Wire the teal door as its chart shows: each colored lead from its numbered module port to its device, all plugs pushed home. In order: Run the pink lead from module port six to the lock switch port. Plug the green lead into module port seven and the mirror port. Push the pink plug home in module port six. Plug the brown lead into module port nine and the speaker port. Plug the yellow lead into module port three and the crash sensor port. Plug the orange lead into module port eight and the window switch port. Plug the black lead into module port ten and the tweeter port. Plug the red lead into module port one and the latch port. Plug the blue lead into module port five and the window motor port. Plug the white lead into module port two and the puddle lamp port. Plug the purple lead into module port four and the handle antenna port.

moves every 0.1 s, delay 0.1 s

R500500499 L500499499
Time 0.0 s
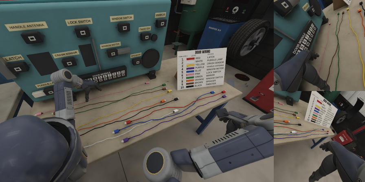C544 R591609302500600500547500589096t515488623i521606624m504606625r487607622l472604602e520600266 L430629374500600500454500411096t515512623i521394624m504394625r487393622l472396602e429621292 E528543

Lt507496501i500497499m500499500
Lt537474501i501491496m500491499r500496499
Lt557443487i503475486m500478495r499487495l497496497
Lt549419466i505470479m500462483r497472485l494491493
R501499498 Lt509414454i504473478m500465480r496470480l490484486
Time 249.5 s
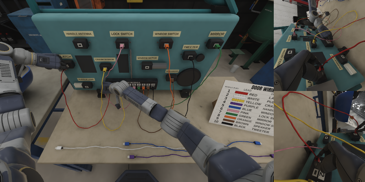C549 R453645377500571571400501499005t516532624i516558625m507545563r490543556l478542551e540605295 L394598377500575566400500500005t516468624i516441625m507456563r490458556l478458551e400588286 E500548

R502499502 L501499502t500490498i501510497
Lt501488497i502511496r500499500
Lt501487496i502513495m499499499
Lt501485495i502515494l501500499
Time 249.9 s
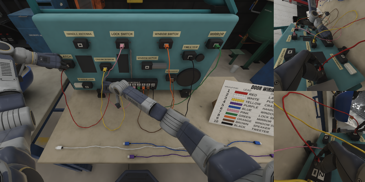C549 R453645378500571571400501499005t516532624i516558625m507545563r490543556l478542551e540605296 L394598378500575566400500500004t516468624i516441625m507455563r490457556l478458551e400587286 E500548

R502500502501499500500t502523491i505476489 Lt501478492i503522491l501501500
R502500502501498500500t502529488i506471485 L502500502501500501500t502470487i505528486
R503500504500498500500i506470485 L501500503i506529486
R503500506t502529488 L501501506
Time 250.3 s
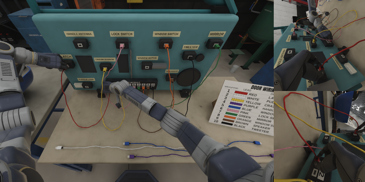C549 R453645378498571571400501497004t516532624i516558625m507545563r490543556l478542551e540604296 L394598378499575566400499500003t516466624i516441625m506455563r490457556l478459551e400587286 E500548

R503500508 L501501508l500499500
R503500509 L500501508
R503500509 L500501509
R504501509 L500501510
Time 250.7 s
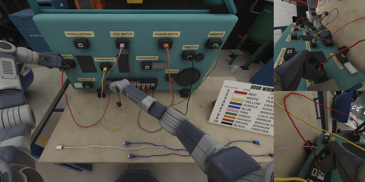C549 R453645381498571571400501496004t518532624i516558625m507545563r490543556l478542551e538603298 L394598381500575566400499500003t517466624i516441625m506455563r490457556l478458551e400585289 E500548

R504501510501501499500 L500501509501500501500
R504502509501501498500 L500502509501499503500
R505502509
R504502506500500500500 L500501505501499500500
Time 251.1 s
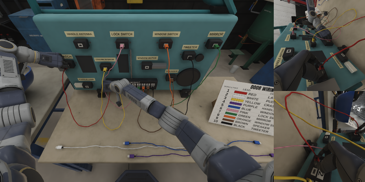C549 R453645381499570571400503496004t518532624i516558625m507545563r490543556l478542551e538602298 L394599381498575566400497500003t517466624i516441625m506455563r490457556l478458551e400585289 E500548

R504501506500500501500 L500501505501500498500
R503500506 L501500506
hold
hold
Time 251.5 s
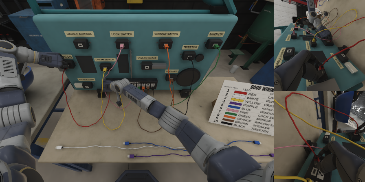C549 R453645381498571571400502496004t518532624i516558625m507545563r490543556l478542551e538602298 L394599381500575566400499501003t517466624i516441625m506455563r490457556l478458551e401584289 E500548

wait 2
R503500502501501501500 L502499502
R502499499 L502499499
R502499497 L502498497
R502499496 L502498496
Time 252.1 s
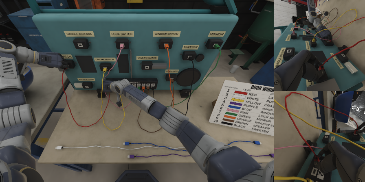C549 R453645380498570571400501496004t517532624i516558625m507545563r490543556l478542551e539604297 L394599380499575566400499500003t517466624i516441625m506455563r490457556l478458551e400586287 E500548

hold
hold
Rt502530488i506469485 L502498498t502477491i504522491m500500499r500500499l500500499
R502499499 L502498499t501485495i502515495r500499498
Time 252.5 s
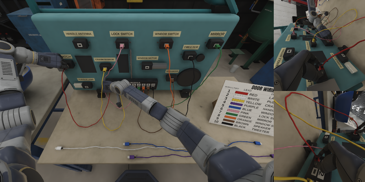C549 R453645379498570571400501497004t516533624i516558625m507545563r490543556l478542551e540604296 L395599379499575567400499500003t516466624i516441625m506455562r490457556l478458551e400587286 E500548

R502499500 L502498500t501486496i502514496r500500499
R502499501 L502499501t501490497i502511497
Rt501522492i504476489m500500502r500499502l500499501 Lt500496499i501504499
R501499501t500508497i501492496m500500504r500499504l501499502 L501499501t500500499i500499500
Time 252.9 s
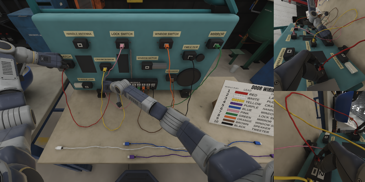C549 R453645379498570571400501496004t516533624i516559626m507545563r490543556l478542551e540604296 L395598380500575567400499500005t517468624i516441626m506455562r490457555l478458550e401586287 E500548

Rt499498500i499504499m500498508r500496507l501498507 Lt500501500i500498500
Rt498497501i498505500m500499509r500498507 Lt500502500i500497500
Rt498497501i498505500r500499505 Lt499503500i499496500
Ri499503500m500500502r500500502l500500502
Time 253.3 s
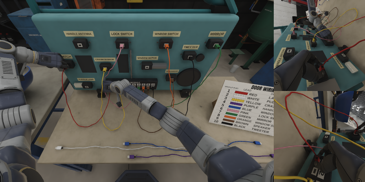C549 R453645380498570571400501497008t515530625i516563626m507543572r490540564l479540558e539603296 L394598380499575567400499500009t517470624i516438626m506455562r490457555l478458550e400586287 E500548

Ri499500500m500500501r500500502 Lm500500502r500501502l500501501
Ri500499500 Lm500503504r500502506l500501503
R501499497 L501498497t499500500m500501505r500501504l501502506
R501497496 L501497496m500501508r500503504l501501504
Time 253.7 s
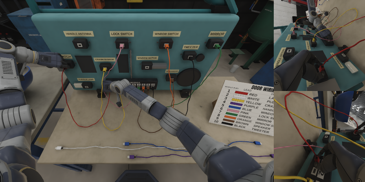C549 R453645380498570571400501497010t515529625i515564626m507543574r490540566l479540559e539604296 L394598380499575567400499500011t516472624i515434626m506457564r490458559l478459553e400586287 E500548

R502494491e506501502 L501495492r500501505l501502504
R501492484 L502492486l501501503
R501490474 L502490477m500500502r500499503e493510488
R501488464 L502489469m500500502r500500502l500500502
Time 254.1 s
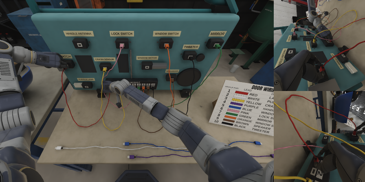C549 R453642375498570571400501497010t515529625i515564625m507543574r490540566l479540559e544606295 L395596376499575567400499500011t515472624i515434626m506457571r490460564l479461558e399589283 E500548

R501488456 L502489463500498500500m500500502
R501489451 L503491459500496500500m500499502
R501490448500501499500 L504493457500493500500
R502491448500503499500 L506493456500490500500
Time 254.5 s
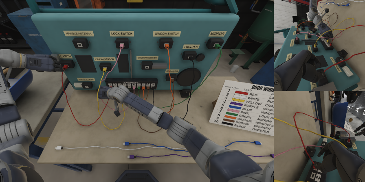C549 R454637356498570571400501497010t515529625i515564625m507543574r490540566l479540559e549615287 L395592360496574567400499495011t515472624i515434626m506457573r490460566l478461559e398599273 E500548

R502492451499506500500 L508494457500487500500
R503493454499509500500t501497500i500503500 L511496459500484500500t500502500i500498499
R505494458500512500500 L513499463500482500500
R506495463500515499500 L516501467500482500500
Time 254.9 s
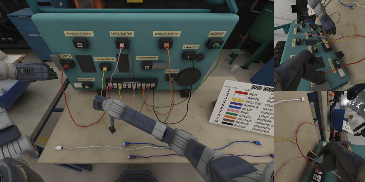C549 R455634336505571571400501507012t515528625i515565625m507543574r490540566l479540559e548622278 L398590342481574565403498474012t515473624i515434625m506456574r490460566l478461559e402611264 E500548

R510495468500517499500 L519503470500482500500
R513496473500517500500 L522506474500481501500
R518499476500517500500 L526509478500481501500
R523500479500518500500 L530511480501482500500
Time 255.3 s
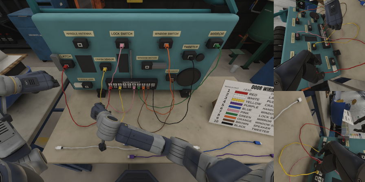C549 R460632323522571567405501531014t515526625i515567625m507543574r490540566l479540559e544625273 L406592330463573557415498448014t515474624i515433625m506456574r490460566l478461559e410621257 E500548

R529501481500518500500 L533514482501482500500
R535503483500517499500 L535517485500481501500
R541504486500517499500 L537518487500482501500
R545505488500517499500 L538519489501483501500
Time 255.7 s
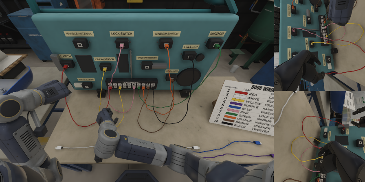C549 R474633315539571559416500554014t515526625i515567625m507543574r490540566l479540559e547629265 L419599322448572545433498426014t515474624i515433625m506456574r490460566l478461559e425629252 E500548

R549506489500515499500 L537521490501483500500
R551506490500514499500 L536521491501484500500
R552506491500513499500 L534520492500486501500
R552507492501512499500 L532520494500487501500
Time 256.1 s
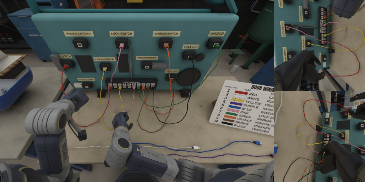C549 R495635310551571549430500572014t515526625i515567625m507543574r490540566l479540559e555634249 L435608318439572532452499412014t515474624i515433625m506456574r490460566l478461559e440634242 E500548

R552507493501511499500 L530520495501488501500
R552507493500511500500 L528519494501489501500
R552507493500510500500 L527518495501489501500
R552507494500509499500e499484437 L526518496500489500500
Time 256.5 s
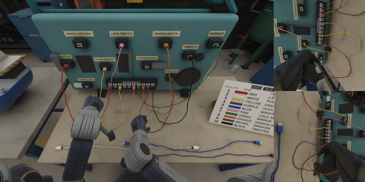C549 R518638307558571540444500583014t515526625i515567625m507543574r490540566l479540559e560633220 L447617316433571521468499405014t515474624i515433625m506456574r490460566l478461559e444635238 E500548

R553507495501509499500e497481445 L525518496500490500500e493498516
R553507495501509500500 L524517496500491500500e493498519
R552507494500508500500 L522517496500491500500e495498522
R552507494500508499500 L522517496500492500500e498497523
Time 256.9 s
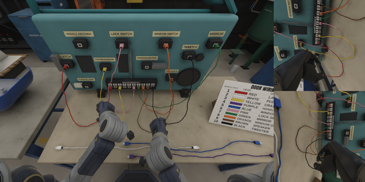C549 R542642305563571532455500589014t515526625i515567625m507543574r490540566l479540559e558625200 L458625314430571512483499401014t515474624i515433625m506456574r490460566l478461559e441634246 E500548

R552507495501508499500 L521517495500492500500e502498519
R552507495501507500500 L520516495500492500500e507498514
R552507495500507500500 L519515495500493500500e512500507
R553507495500507500500 L519515495500494500500e515501500
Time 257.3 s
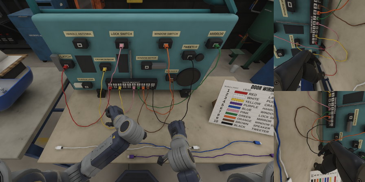C549 R565645303566571525465500594014t515526625i515567625m507543574r490540566l479540559e555619191 L467633312429570503495499400014t515474624i515433625m506456574r490460566l478461559e444633252 E500548

R553507495500507500500 L518516495500496500500e514502496
R552507495500507500500 L516515494500498500500e512502495
R552507496501507500500 L515515494e508501496
R549506497501507499500 L514514494500499499500e506500498
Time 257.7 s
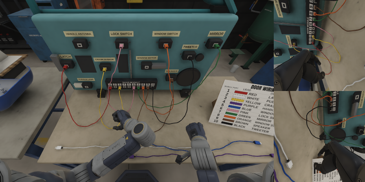C549 R588648301568571517475500597014t515526625i515567625m507543574r490540566l479540559e554619191 L475639310429570499500499400014t515474624i515433625m506456574r490460566l478461559e449634251 E500548

R530503498 L508508496
R510500498 L502502498
hold
R498499499
